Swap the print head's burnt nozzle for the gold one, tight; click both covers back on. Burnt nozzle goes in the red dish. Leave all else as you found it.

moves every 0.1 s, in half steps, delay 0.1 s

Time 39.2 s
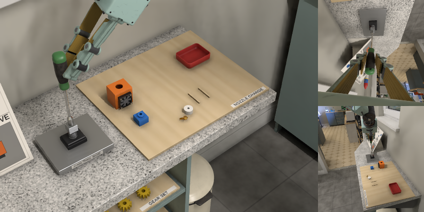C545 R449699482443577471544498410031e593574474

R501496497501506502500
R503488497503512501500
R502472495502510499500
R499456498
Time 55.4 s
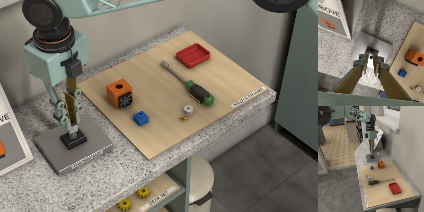C545 R443740480500600500567500574017e555625461

R500500500500576500500
R500500500500576500500
R500500500500576500500
R500500500499576498500
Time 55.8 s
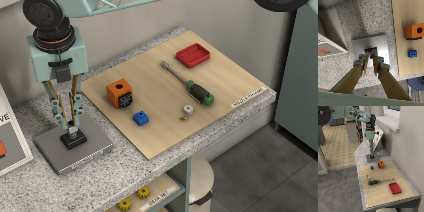C545 R443739480500600500597500525017e555625461

R500498500499574498500
R500500500500574500500
R500500500502576499500
R500500500502576499500
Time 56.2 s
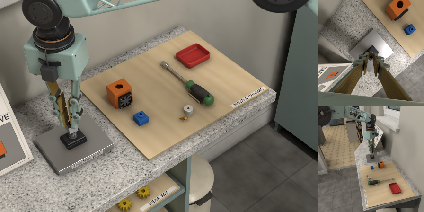C545 R443740480500600499595500469017e555625461

R500502500500574500500
R502500499500574500500
R500500500500576500500
R499500498500576500500
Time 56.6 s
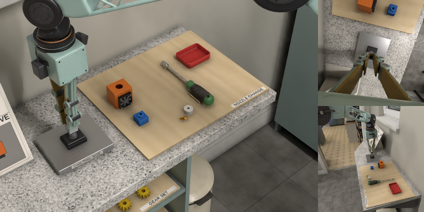C545 R443739480500600500563500422017e555625461

R500500500500576500500
R500500500500576500500
R500500500499574498500
R500498500499574498500
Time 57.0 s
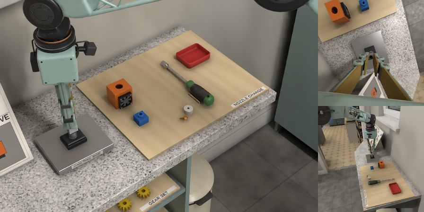C545 R443740480500600500509500400017e555625461

R500500500500576500500
R500500500502576499500
R500500500502574499500
R500502500500574500500
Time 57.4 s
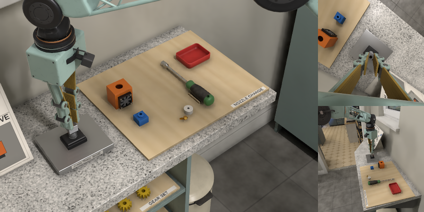C545 R443739480500600500453500412017e555625461

R500500500500576500500
R500500500500576500500
R500500500500576500500
R500500500500574500500
